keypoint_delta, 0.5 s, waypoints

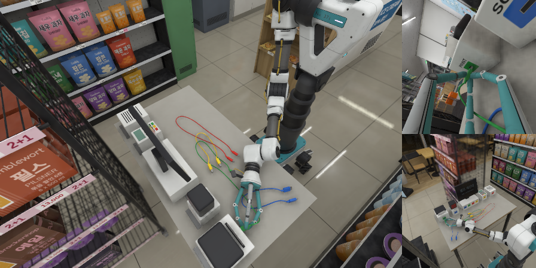R 109 758 155, -24 8 -97, 6 100 6, 3, tips 0 -11 198, 5 5 197, -3 5 197. Base. Camera 801, -5 80 60, 100 6 0

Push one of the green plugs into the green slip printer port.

R478500496534472491537527495t500526489i473482484m527481484
